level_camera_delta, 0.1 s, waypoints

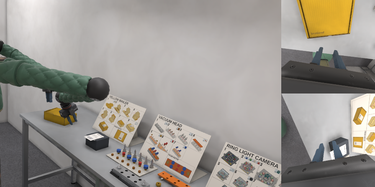R -383 694 1777, 30 90 31, 62 -44 65, 28. L -651 672 2111, 15 98 -15, 71 -21 -67, 35. Base. Camera 1704, 3 25 97, 99 -11 0

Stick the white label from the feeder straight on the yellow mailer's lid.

R549520436537500464500 L525497600501470500500
